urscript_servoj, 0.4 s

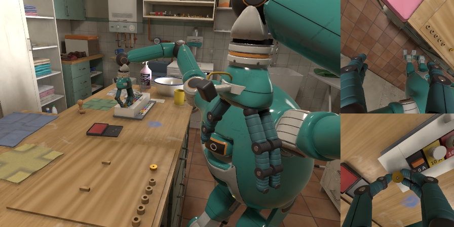R joints 88 135 -78 105 115 -78 148, 298 -590 82, -1 0 -100, -92 -39 1, 18, tips 0 -19 145, 12 16 146, -12 16 146. L joints 147 94 -78 110 -53 115 -34, 370 295 292, 0 0 -100, 0 -100 0, 126, tips 0 75 145, 12 -74 147, -12 -74 147. Torso joints 393. Base. Camera 617 531 485, -44 -82 -36, -89 45 5
servoj([1.5284, 2.3532, -1.3587, 1.8401, 2.0010, -1.3544, 2.5891]) # right
rq_move(220) # right
set_thumb([0.000, -0.019, 0.145]) # right
set_index([0.012, 0.016, 0.146]) # right
set_middle([-0.012, 0.016, 0.146]) # right
servoj([2.5629, 1.6400, -1.3547, 1.9128, -0.9251, 2.0058, -0.5960]) # left
rq_move(0) # left
set_thumb([0.000, 0.075, 0.145]) # left
set_index([0.012, -0.074, 0.147]) # left
set_middle([-0.012, -0.074, 0.147]) # left
set_torso([0.393])
set_base([0.000, 0.000, 0.0000])

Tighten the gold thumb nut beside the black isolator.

servoj([1.6637, 2.3501, -1.4087, 1.8357, 1.9590, -1.4388, 1.6763]) # right
rq_move(208) # right
set_thumb([0.000, -0.022, 0.145]) # right
set_index([0.012, 0.019, 0.146]) # right
set_middle([-0.012, 0.019, 0.146]) # right
set_base([0.000, 0.000, -0.0002])
